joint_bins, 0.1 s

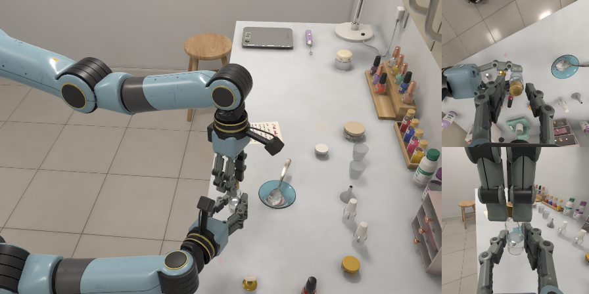R joints 43 -9 54 71 -63 94, 680 56 167, 38 91 -16, 92 -38 9, 26. L joints 78 -15 32 1 -103 167, 672 55 224, 3 -9 -100, 46 89 -7, 37. Torso joints 409. Camera 716 -516 856, -9 73 -68, 99 10 -2

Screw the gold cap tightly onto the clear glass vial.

128 128 128 128 128 128 0 127 128 129 128 128 128 0 128
